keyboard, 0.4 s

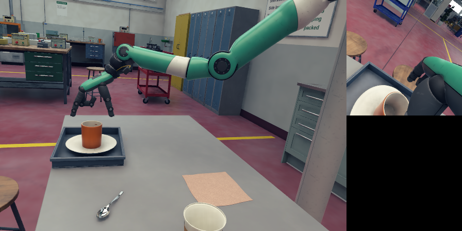R -289 304 942, 0 100 0, -95 0 -31, 85, tips 21 -14 152, 22 130 152, 9 55 93. Camera 457, 3 29 96, 99 -10 0

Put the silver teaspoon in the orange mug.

> d23 r4 s42 e5 x29 thumb 0 20 1 index 1 -22 2
